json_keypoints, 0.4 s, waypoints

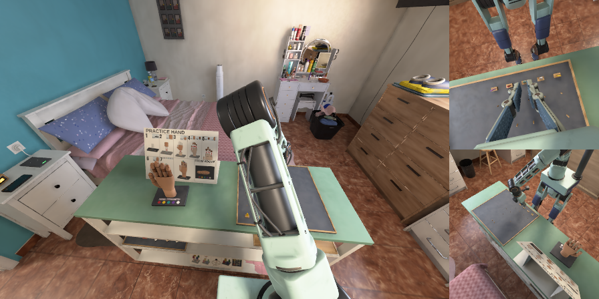R 376 -36 899, -35 -1 -94, -2 100 0, 17. Base. Camera 4 142 1544, 76 6 -65, 8 -100 0
{"arm": {"points": [417.5, -35.4, 1011.2, 376.4, -54.9, 898.5, 375.6, -17.6, 898.6]}, "base": [0.0, 0.0, 0.000]}

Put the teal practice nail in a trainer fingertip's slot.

{"arm": {"points": [400.6, -36.1, 1014.6, 378.5, -53.1, 896.4, 361.6, -20.3, 900.7]}, "base": [0.0, -0.9, 0.001]}
